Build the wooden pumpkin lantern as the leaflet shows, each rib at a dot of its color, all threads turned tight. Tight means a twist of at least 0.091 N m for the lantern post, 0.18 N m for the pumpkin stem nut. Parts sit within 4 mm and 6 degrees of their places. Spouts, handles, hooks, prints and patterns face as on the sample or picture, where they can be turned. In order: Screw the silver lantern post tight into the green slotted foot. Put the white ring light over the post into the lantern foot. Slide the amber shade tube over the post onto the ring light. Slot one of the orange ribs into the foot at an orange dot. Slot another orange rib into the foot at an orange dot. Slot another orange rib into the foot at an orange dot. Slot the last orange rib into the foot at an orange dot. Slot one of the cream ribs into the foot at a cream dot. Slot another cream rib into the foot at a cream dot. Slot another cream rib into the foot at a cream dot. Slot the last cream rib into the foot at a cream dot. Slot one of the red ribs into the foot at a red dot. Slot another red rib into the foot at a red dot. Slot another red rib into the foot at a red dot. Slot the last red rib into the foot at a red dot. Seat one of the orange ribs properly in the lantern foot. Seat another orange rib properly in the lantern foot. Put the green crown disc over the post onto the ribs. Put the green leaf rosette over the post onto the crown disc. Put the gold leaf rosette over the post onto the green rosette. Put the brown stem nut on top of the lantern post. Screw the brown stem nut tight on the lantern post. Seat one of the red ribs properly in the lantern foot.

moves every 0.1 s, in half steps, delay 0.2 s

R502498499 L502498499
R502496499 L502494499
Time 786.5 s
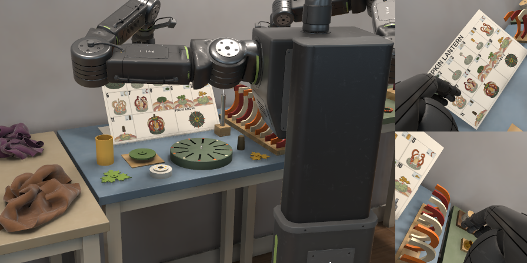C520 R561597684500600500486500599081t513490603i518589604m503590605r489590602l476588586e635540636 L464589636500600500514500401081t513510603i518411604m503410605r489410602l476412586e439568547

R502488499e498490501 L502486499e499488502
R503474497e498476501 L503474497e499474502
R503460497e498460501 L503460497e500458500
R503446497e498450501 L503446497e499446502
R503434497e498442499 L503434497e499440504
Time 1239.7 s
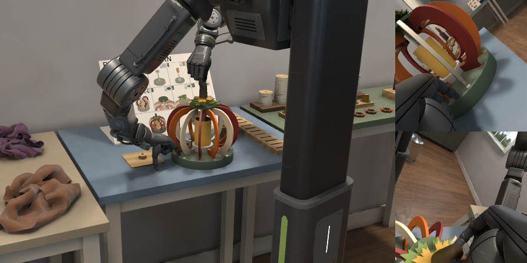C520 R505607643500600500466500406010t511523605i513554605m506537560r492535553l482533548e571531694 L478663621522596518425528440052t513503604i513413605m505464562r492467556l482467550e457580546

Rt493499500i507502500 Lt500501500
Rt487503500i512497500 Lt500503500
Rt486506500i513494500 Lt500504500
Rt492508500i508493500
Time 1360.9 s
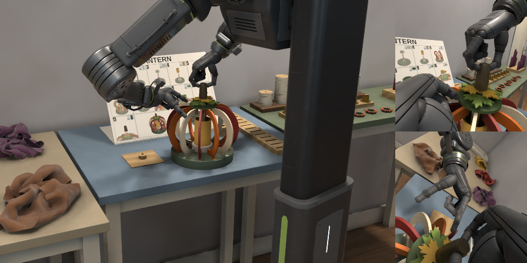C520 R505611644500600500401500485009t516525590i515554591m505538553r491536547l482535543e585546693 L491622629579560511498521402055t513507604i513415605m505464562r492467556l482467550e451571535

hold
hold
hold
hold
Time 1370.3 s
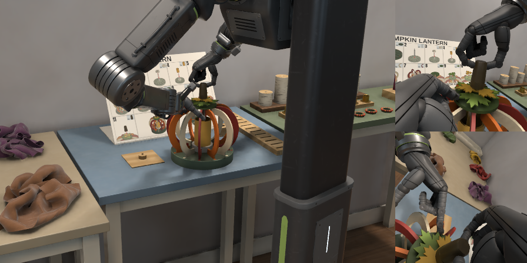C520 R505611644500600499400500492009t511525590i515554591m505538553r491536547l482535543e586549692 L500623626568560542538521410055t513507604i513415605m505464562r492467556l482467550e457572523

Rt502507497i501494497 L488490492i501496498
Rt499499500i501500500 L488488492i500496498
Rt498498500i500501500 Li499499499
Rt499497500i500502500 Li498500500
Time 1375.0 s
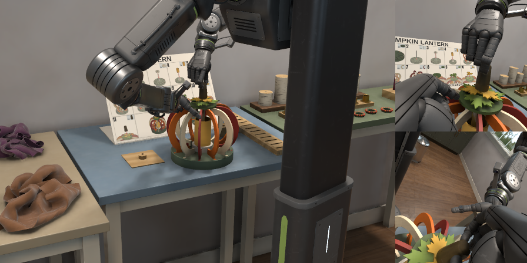C520 R505610643500600500471500404011t515523590i515555591m505537562r492534555l482533549e570534694 L497621624568560541536521409055t513507604i513414605m505464562r492467556l482467550e456570521

Rt504524487i503476484m500500497l501500498
Rr500500498l500500498
Rt504524486m500500497r500500498l500500498
Rr500500498l500500498
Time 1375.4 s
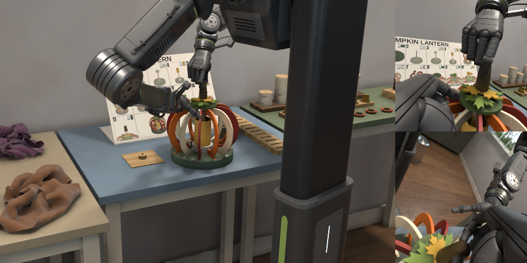C520 R505610643500600500471500404009t514524590i515554591m505537559r492534552l483533547e570533694 L497621624568560541536521409055t513507604i513414605m505464562r492467556l482467550e456570521

hold
Rt504522486i505478484m500500498r500500498l500501498
Rt504521487i505478485m500500498
Rm500500498r500501498
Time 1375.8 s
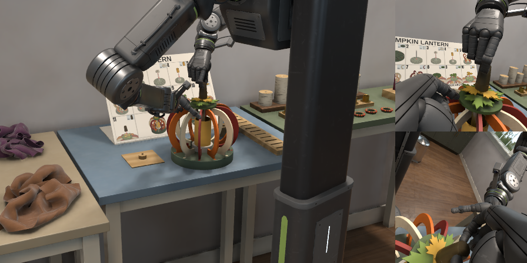C520 R505610643500600500471500404009t514524591i515553592m505537556r492534550l482533545e570533694 L497621624568560541536521409055t513507604i513414605m505464562r492467556l482467550e456570521

Rt503521488i505479486m500501498l500501499
Rt503522487i505477484
R502502499500506500500t503523485i506476482r500501499
R502504499500514500500t503524485
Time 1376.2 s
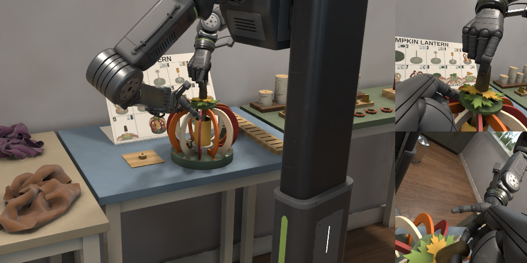C520 R505610643500600500471500404009t515524591i515553592m505537553r492534548l482534544e570533694 L497621624568560541536521409055t513507604i513414605m505464562r492467556l482467550e456570521

R504506499500518500500
R504508501499522502500
R504508501499522502500e506494502
R502508501500522500500
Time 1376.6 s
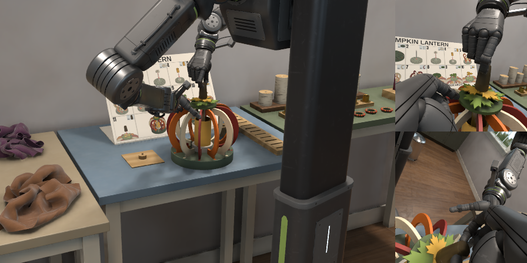C520 R505610643500600500466500406009t514524591i515553592m505538553r492535547l482535543e570533694 L497621624568560541536521409055t513507604i513414605m505464562r492467556l482467550e456570521

R502508501500522500500
R502508499500524500500
R504508501500524500500
R504508501500524500500
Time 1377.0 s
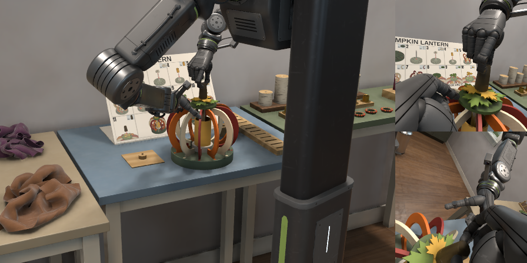C520 R505610643500600501455500411009t514524591i515553592m505538553r492535547l482535543e571531695 L497621624568560541536521409055t513507604i513414605m505464562r492467556l482467550e456570521

R502508501500524500500
R502508501500522500500
R504508501500522500500
R504508501500522500500
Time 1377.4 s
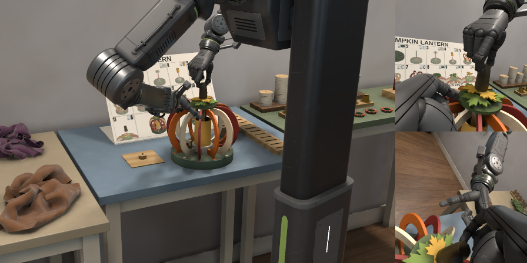C520 R505610643500600501444500417009t513524591i515554592m505538553r492535547l482535543e572529695 L497621624568560541536521409055t513507604i513414605m505464562r492467556l482467550e456570521

hold
hold
hold
hold
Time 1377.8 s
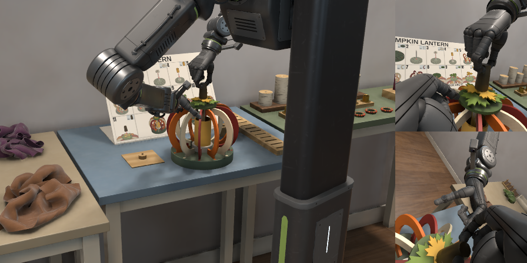C520 R505610643499600501435500424009t512524591i515554592m505538553r492535547l482535543e572527695 L497621624568560541536521409055t513507604i513414605m505464562r492467556l482467550e456570521

hold
hold
R502508501501508498500e502514499
R502508501501514498500t507524485i505476483r499501500l500501500e512518501
R502508501500518500500e515524500
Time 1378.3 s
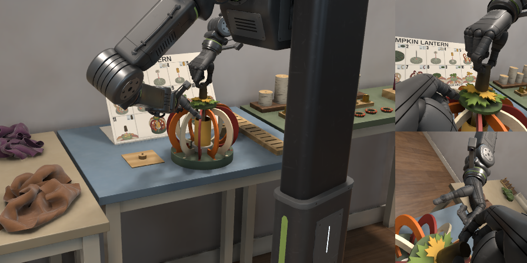C520 R506610643499600501434500425009t511524591i515554592m505538553r492535547l482535543e572526695 L497621624568560541536521409055t513507604i513414605m505464562r492467556l482467550e456570521

R503508503500520500500e520524502
R503508503500520500500e522524502
R503508503500520500500e517526499
hold
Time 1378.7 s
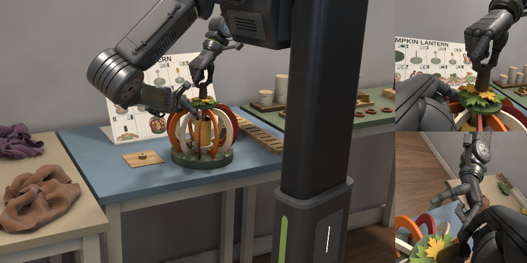C520 R505610643500600501429500430009t511524591i516553592m505538553r491536547l482535543e574529695 L497621624568560541536521409055t513507604i513414605m505464562r492467556l482467550e456570521

hold
hold
Rt509524484
hold
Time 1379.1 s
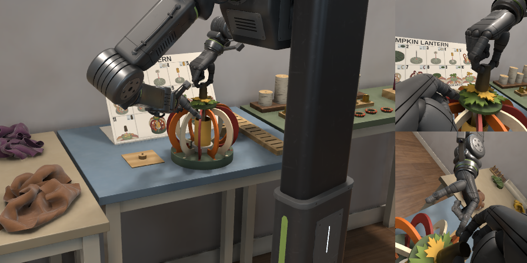C520 R505610643500600501424500436009t511524591i516553592m505538553r491536547l482536543e577531695 L497621624568560541536521409055t513507604i513414605m505464562r492467556l482467550e456570521

hold
R504508501
hold
hold
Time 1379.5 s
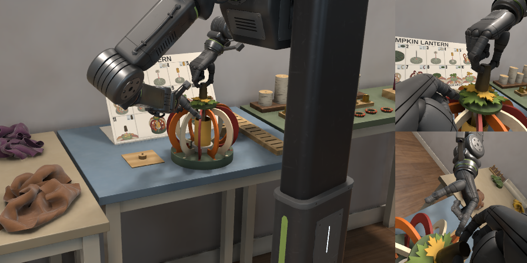C520 R505610643500600501423500436009t513524591i516553592m505538553r491536547l482536543e577531695 L497621624568560541536521409055t513507604i513414605m505464562r492467556l482467550e456570521

R504508501501506498500
R504508501501514498500
R504508501500520500500
R504508501500524500500
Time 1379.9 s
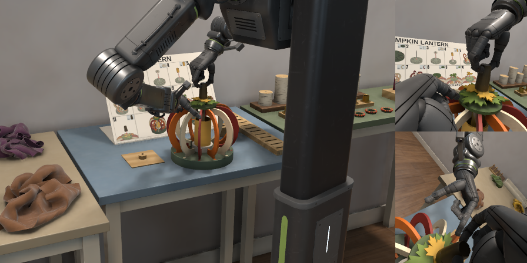C520 R505610643500600501423500437009t513524591i516553592m505538553r491536547l482536543e577531695 L497621624568560541536521409055t513507604i513414605m505464562r492467556l482467550e456570521

R504508501500524500500
R504508501500524500500
R504508501500526500500
R504508501500526500500
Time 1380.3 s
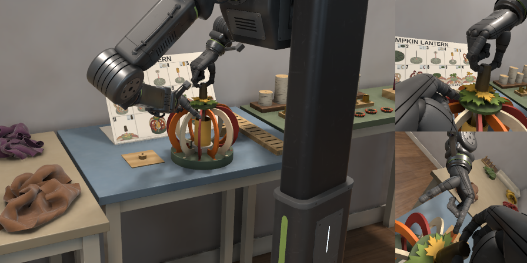C520 R505610643500600501416500446009t513524591i516553592m505538553r491536547l482536543e580535695 L497621624568560541536521409055t513507604i513414605m505464562r492467556l482467550e456570521

R504508501500526500500
R504508501500526500500
R504508501501526498500
R503508503501526498500
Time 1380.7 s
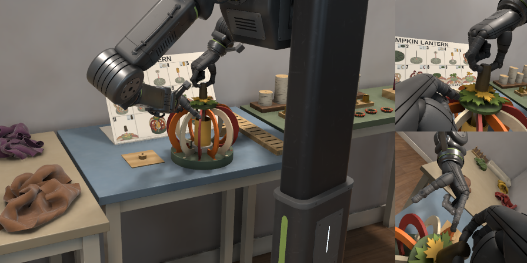C520 R505610643500600501410500457009t512524591i516553592m505538553r491536547l482536543e583540695 L497621624568560541536521409055t513507604i513414605m505464562r492467556l482467550e456570521

R504508501500522500500
hold
hold
Rt511524484
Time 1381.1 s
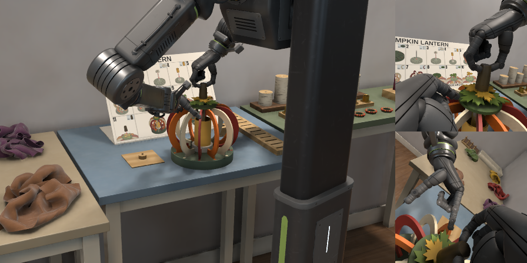C520 R505610643500600501405500467009t511524591i516553592m505538553r491536547l482536543e585543694 L497621624568560541536521409055t513507604i513414605m505464562r492467556l482467550e456570521

hold
hold
hold
R504508501501496498500 L511488512500492500500
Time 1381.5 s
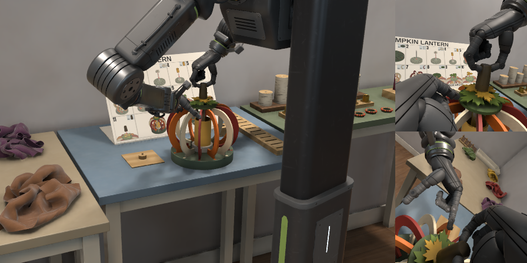C520 R505610643500600500405500469009t512524591i516553592m505538553r491536547l482536543e585544693 L497621624568560541536521409055t513507604i513414605m505464562r492467556l482467550e456570521

R504508501501492498500 L520478525500484500500
R504508501501486498500 L523470536502476501500e474496540
R504508501500484500500 L520470539502472501500e483506537
R504508501500482500500e488480505 L511476534500470500500e496514528
R504508499500484500500e486480504 L502484530500470500500
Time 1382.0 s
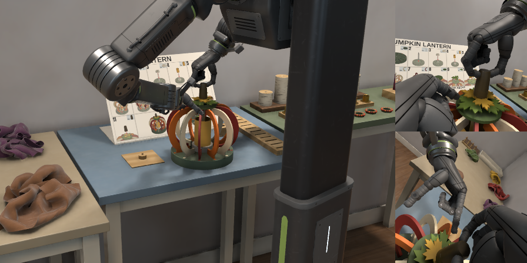C520 R505610643500600501406500465009t513524591i516553592m505538553r491536547l482536543e584543694 L499619628566560546542521412055t513507604i513414605m505464562r492467556l482467550e453569524

R504508499500488500500 L495490526499470502500
L491494524499470502500
L493502525500474500500
L495510526500478500500
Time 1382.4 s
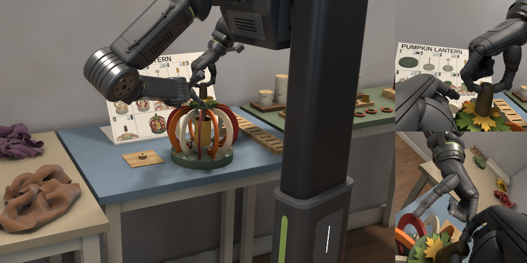C520 R505610643500600501410500456009t515524591i516553592m505538553r491536547l482536543e583539695 L499616633558560556556521420055t513507604i513414605m505464562r492467556l482467550e453571528

L495518526502482501500
L496518522
L498514514500492500500
hold
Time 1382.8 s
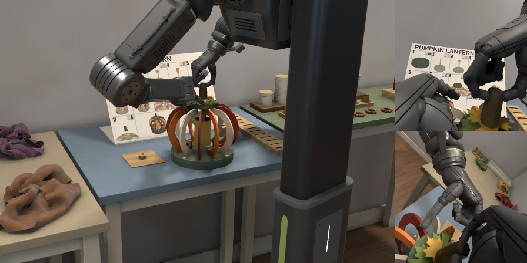C520 R505610643500600501411500455009t516524591i516553592m505538553r491536547l482536543e582539695 L498617637550560563565521427055t513507604i513414605m505464562r492467556l482467550e456575531

hold
hold
hold
R504508499501496498500 L501498502
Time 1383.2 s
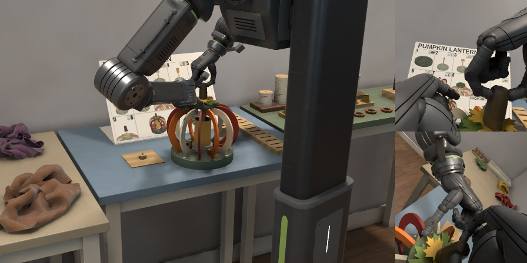C520 R505610643500600501411500455009t516524591i516553592m505538553r491536547l482536543e582539695 L497619639548560564568521430055t513507604i513414605m505464562r492467556l482467550e458577532

R504508499501490498500 L499498504
R504508499501484498500 L497498503
R504508499500484500500t505524485i505477484 L495498503
R504508499500488500500
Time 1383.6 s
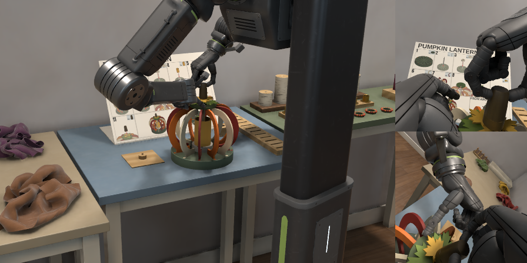C520 R505610643500600501412500453009t517524591i515553592m505538553r491536547l482536543e582538695 L497618640548560564568521430055t513507604i513414605m505464562r492467556l482467550e458577532

hold
hold
hold
hold
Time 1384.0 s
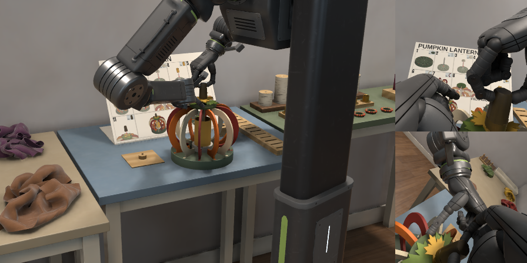C520 R505610643500600501415500447009t518524591i515553592m505538553r491536547l482536543e580535695 L496618640548560564568521430056t513508604i513414605m505464562r492467556l482467550e457577532

R507508498500494500500 Lt499498500
R505508497500488500500 L500500500
R505508497500484500500
R507508496500482500500 L499500502
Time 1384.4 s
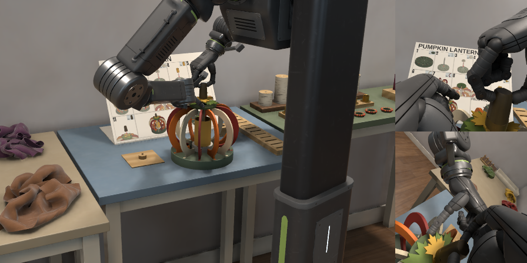C520 R505610643500600501416500445009t518524591i515553592m505538553r491536547l482536543e580535695 L496618640548560564568521430056t513508604i513414605m505464562r492467556l482467550e457577532

R507508496501480498500
R507508496501480498500 L500498500t499497501
R507508496501480498500t501524486 Lt500496501
R507508496500480500500 Lt500494501
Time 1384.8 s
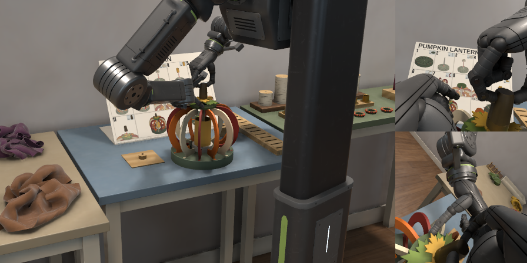C520 R505610644500600501421500438009t520524591i515553592m505538553r491536547l482536543e577532695 L496619640548560564568521430057t513509603i513414605m505464562r492467556l482467550e457577533

R507508496500480500500
R507508496500480500500
R507508496500480500500t498523486e492508498
R507508496500480500500e500512500 Lt499495501
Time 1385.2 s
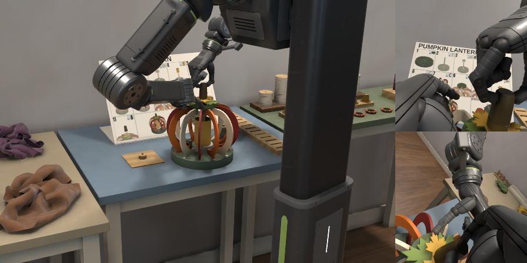C520 R505610644500600500429500430009t521524591i515553592m505538553r491536547l482536543e574528695 L496618640548560564568521430056t513508603i513414605m505464562r492467556l482467550e457577532

Re499518498
hold
hold
hold
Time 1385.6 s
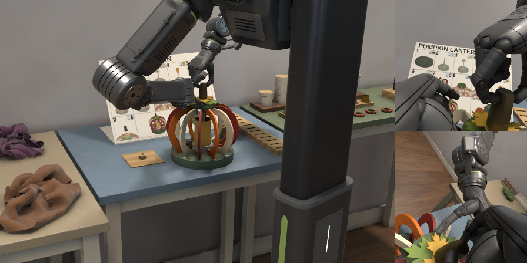C520 R505610643500600500435500424009t522524590i515553592m505538553r491536547l482536543e573529695 L496618640548560564568521430056t513508603i513414605m505464562r492467556l482467550e457577532

Rt496523486i506476483
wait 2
R507508498501506498500 L502500501
R507508498500514500500
R507508498500520500500 L504500501
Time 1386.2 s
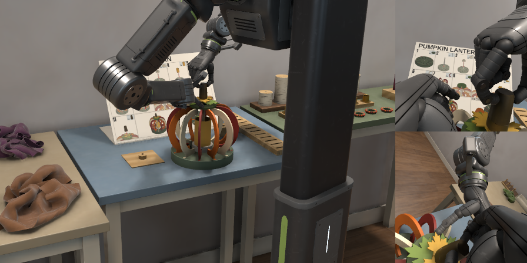C520 R505610643500600500436500423009t521524590i515553592m505538553r491536547l482536543e573529695 L496618640548560564568521430056t512508603i513414605m505464562r492467556l482467550e457577532

R507508498500524500500
R507508498500524500500e512510501
R507508498500524500500t499518490i505480487e515518500
R504508499500518500500t499507497i501492496e512512501 L502498499
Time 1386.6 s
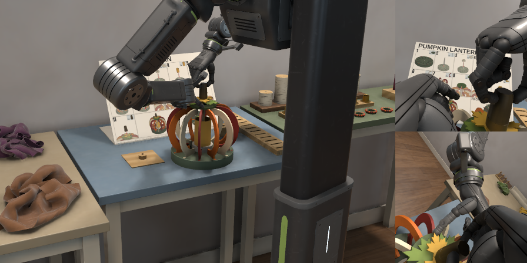C520 R505610643500600500428500431009t519524591i515554592m505538553r491536547l482536543e574529695 L496618640548560564568521430056t512507603i513414605m505464562r492467556l482467550e457577533

R504508499t502499500i500500501e506512500 Lt500495501
Rt502498500i500501500
Rt502497500i500502500 L502500501t501496501
Rt501497500i500502499
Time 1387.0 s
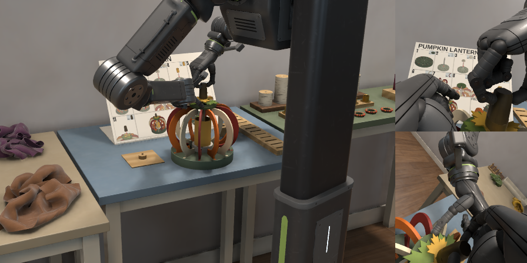C520 R506611643500600500422500438010t519524590i514554592m505538553r491536547l482536543e576531695 L496618640548560564568521430055t512507604i513414605m505464562r492467556l482467550e457577532

Rt499494500i499506499m500500501r500499501l500499501
Rt496496500i499507499m500499505r500499504
Rt495498500i499505500m500498506r500499503l500499503
Rt496500500i500501500m500499506r501498504l501498505
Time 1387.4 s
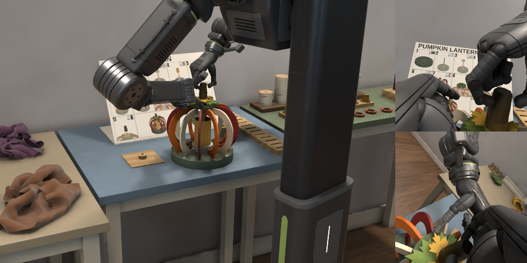C520 R506611643500600500422500438017t519519591i514559592m505538553r491535548l481535543e576531695 L496618640548560564568521430055t512507604i513414605m505464562r492467556l482467550e457577532

Ri500499500m500500505r500499504l500499503
Rr500500504l500500502
Rt499500500i500499500l500500501
Rm500500503r500500502
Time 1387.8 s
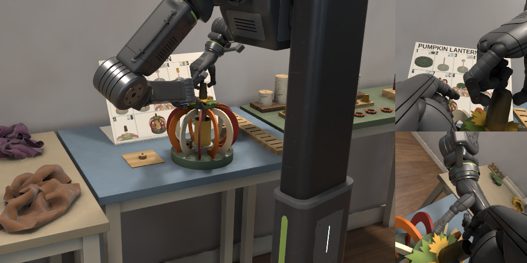C520 R506611643500600500422500438018t515518591i514561591m505536560r492533553l482533548e576531695 L496618640548560564568521430055t512507604i513414605m505464562r492467556l482467550e457577532

Rl501500501
Rl501500501
Rm500501501 Lt501496500
hold
Rl500500501
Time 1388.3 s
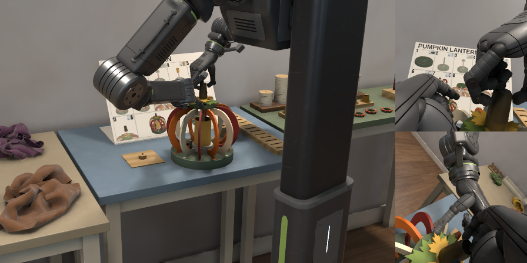C520 R506611643500600500422500438018t514518591i514561591m505536563r492534556l482533549e576531695 L496618640548560564568521430055t512507603i513414605m505464562r492467556l482467550e457577532

Lt501497501
hold
R500498500
R501496498t500503500i500497500m500499500
R501496498t500509500i501491500 Lt502496501
Rt500505499i500497499m500500499
Rt501511496i502490496m500500498r500500498l500500498
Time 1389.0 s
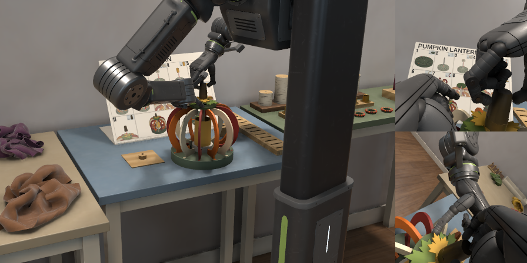C520 R506611643500600500422500438018t514518591i514560591m505537563r492534556l482533550e576531695 L496618640548560564568521430055t513507604i513414605m505464562r492467556l482467550e457577532

Rt502518491i503484490m500500497
Rt503523487i504480487r500500497l501500498
Rm500500497l501500498
Rt503524485i500479486m500500497r500500498
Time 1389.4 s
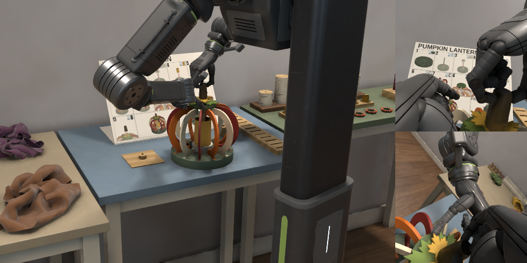C520 R506611643500600500422500438009t515524590i516555591m505536561r492534554l482533549e576531695 L496618640548560564568521430056t513507604i513414605m505464562r492467556l482467550e457577532

Ri502478486r500500498l500500498
Rm500500497r500500498l500500498 Lt501496500
Rr500500498
hold
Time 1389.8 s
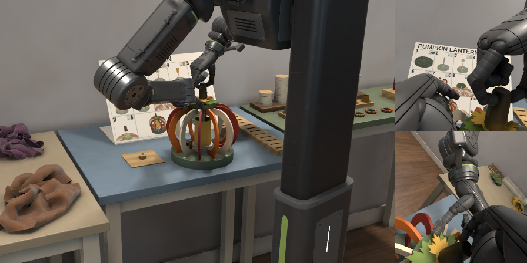C520 R506611643500600500422500438009t513525591i516555591m505536557r492533552l482533547e576531695 L496618640548560564568521430055t513506604i513414605m505464562r492467556l482467550e457577532

R499500502t506525484m500500498r500500498l500501498
hold
hold
Rm500501499r500501499l500501499
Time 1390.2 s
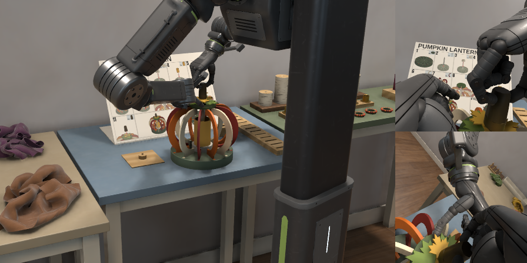C520 R506610643500600500422500438009t512525591i515555591m505536555r492533550l482534545e576531695 L496618640548560564568521430053t513505604i513414605m505464562r492467556l482467550e457577532

hold
hold
Lt500498500
Rm500501499r500501499
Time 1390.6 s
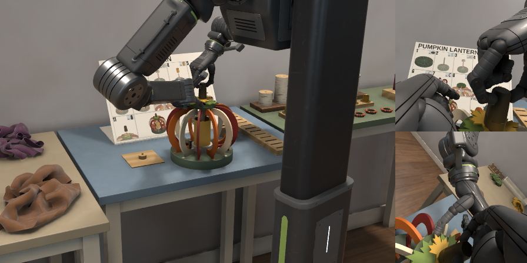C520 R506610643500600500422500438009t512525591i515555592m505537553r492534548l482535543e576531695 L496618640548560564568521430053t513505604i513414605m505464562r492467556l482467550e457577532

hold
Lt500498501
hold
hold
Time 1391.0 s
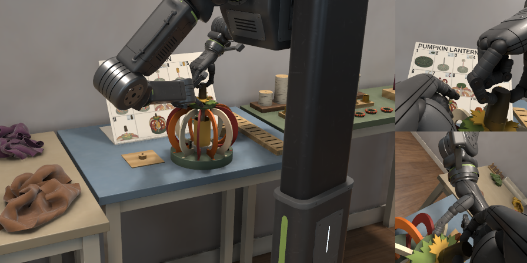C520 R506610643500600500422500438009t512525591i515555592m505538553r492535547l482535543e576531695 L496618640548560564568521430053t513505603i513414605m505464562r492467556l482467550e457577532

Rt507524483r499501499 Lt500498500
hold
hold
hold
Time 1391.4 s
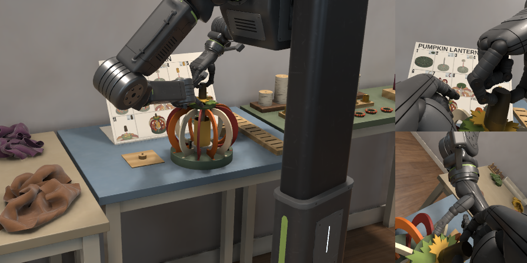C520 R506610643500600500422500438009t513525591i515555592m505538552r492535547l482535543e576531695 L496618640548560564568521430054t513505604i513414605m505464562r492467556l482467550e457577533

hold
hold
hold
R502502501500494500500 Lt501498500
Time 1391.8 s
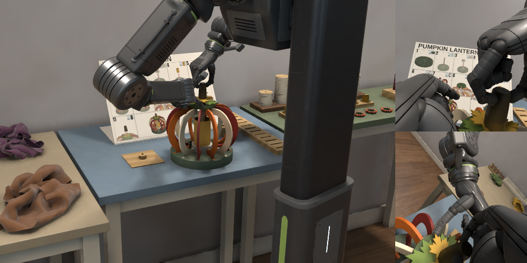C520 R506610643500600500422500437009t513525591i515555592m505538552r491536547l482535543e576531695 L496618640548560564568521430053t513505604i513414605m505464562r492467556l482467550e457577533

R502502501500488500500 L499500502
R502504501500484500500 L498500501
R502504501500482500500e486492498
R502504501500482500500 L498498501
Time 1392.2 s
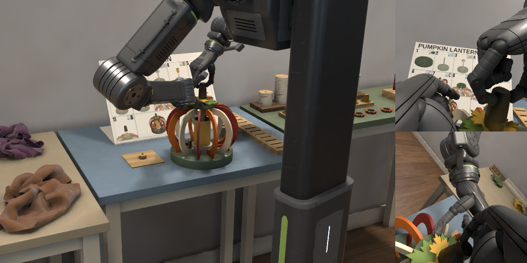C520 R506610643500600500423500436009t513525591i515555592m505538552r491536547l482535543e575530695 L496618640548560564568521430053t513505604i513414605m505464562r492467556l482467550e457577533

R502504501500482500500e496506499 Lt501498500
R502504499500482500500
R502504499500480500500
R502504499500480500500
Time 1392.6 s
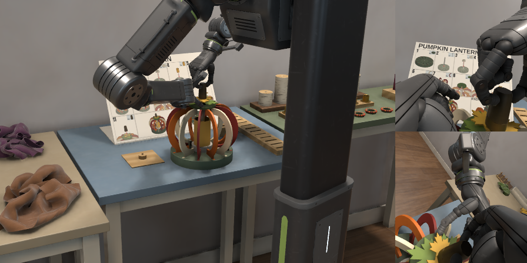C520 R505610643500600501431500428009t515525591i515555591m505538552r491536547l482535543e573528695 L496618640548560564568521430054t513505603i513414605m505464562r492467556l482467550e457577532

R502504499500480500500
R502504499500480500500 Lt501498500
R502504499500480500500
R503504497500480500500
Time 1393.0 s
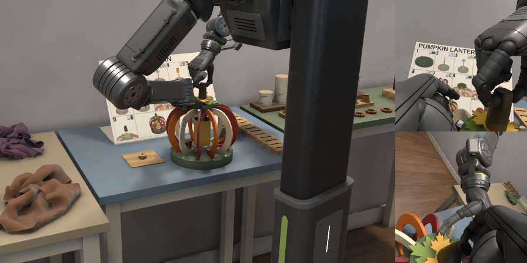C520 R505610643500600501439500421009t517525591i515555591m505538552r491536547l482535543e573529695 L496618640548560564568521430054t514506603i513414605m505464562r492467556l482467550e457577532

R503504497501482498500
R503504497501486498500 Lt501497501
hold
Rt499524485i505479486 Lt502497501
